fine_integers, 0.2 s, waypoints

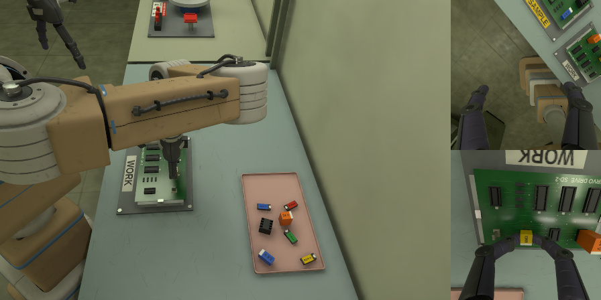R 315 -206 44, 1 3 -100, 77 64 3, 13, tips 0 -15 145, 0 15 145. L 309 149 274, 0 0 -100, 0 -100 0, 126, tips 0 75 146, 0 -74 147. Base. Camera -62 -591 724, 57 34 -74, 56 -83 5
31468,-20573,4408,13325,28445,474,1307,0,-1474,14488,0,1494,14536,30939,14873,27392,31413,-4,-23,12610,0,7456,14602,0,-7405,14655,0,0,0

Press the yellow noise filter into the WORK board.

31607,-20594,4372,13325,28448,485,31,0,-326,13989,0,-258,13786,30988,14859,27402,31414,-3,-18,12610,0,7457,14601,0,-7407,14654,0,-31,4
